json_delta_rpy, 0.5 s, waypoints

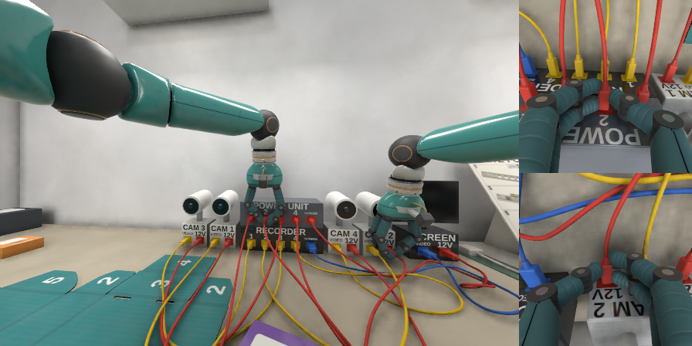R 641 -257 879, 21 1 -98, 0 100 1, 5, tips 0 -10 144, 12 10 146, -12 12 146. L 643 51 946, 20 1 -98, 0 100 1, 6, tips 0 10 144, 12 -12 146, -12 -12 146. Base. Head 7 0. Camera 191 11 1063, 99 12 0, 12 -99 0

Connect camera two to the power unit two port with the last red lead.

{"right": {"position": {"x": -0.8, "y": -1.3, "z": -0.1}, "rotation": {"roll": 0.1, "pitch": -1.0, "yaw": -0.3}, "grip": 0.00, "thumb": {"thumb_x": 0.0, "thumb_y": 25.2, "thumb_z": -15.3}, "index": {"index_x": 0.0, "index_y": -21.3, "index_z": -10.7}, "middle": {"middle_x": 0.0, "middle_y": -22.3, "middle_z": -10.9}}, "left": {"position": {"x": -1.5, "y": 0.9, "z": -0.1}, "rotation": {"roll": -0.1, "pitch": -0.8, "yaw": 0.2}, "grip": 0.00, "thumb": {"thumb_x": 0.0, "thumb_y": -25.3, "thumb_z": -15.3}, "index": {"index_x": 0.0, "index_y": 21.8, "index_z": -10.9}, "middle": {"middle_x": 0.0, "middle_y": 20.9, "middle_z": -9.9}}, "base": {"forward": 1.1, "left": -0.1, "turn_left": 0.0}}
